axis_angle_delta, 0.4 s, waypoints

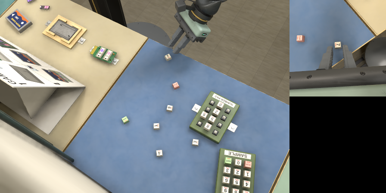R 397 -224 49, -32 -54 -78, -86 51 0, 21. Base. Camera 673 -671 822, -31 29 -90, 83 54 -11

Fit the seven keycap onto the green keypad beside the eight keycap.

position: -1.2 -2.2 -2.6; gripper: 3.0
base: 0.0 0.0 0.0
